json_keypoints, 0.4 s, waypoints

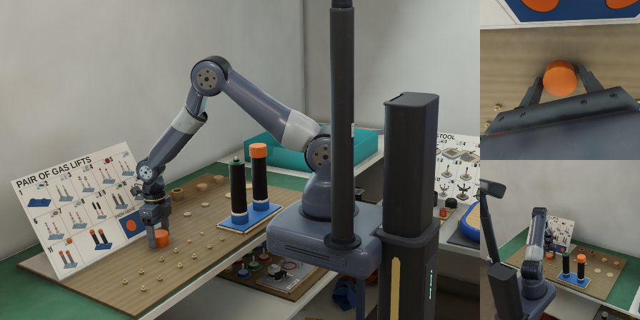R 531 199 853, 0 0 -100, 27 -96 0, 70. Base. Camera -616 1249 1589, 58 -75 -31, -80 -60 -6
{"arm": {"points": [531.6, 198.9, 972.8, 519.2, 242.2, 852.8, 543.3, 155.3, 852.8]}, "base": [0.0, 0.0, 0.000]}

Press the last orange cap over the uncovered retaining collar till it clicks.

{"arm": {"points": [531.2, 198.7, 971.2, 521.9, 230.3, 851.2, 539.5, 166.7, 851.3]}, "base": [0.0, 0.1, 0.000]}
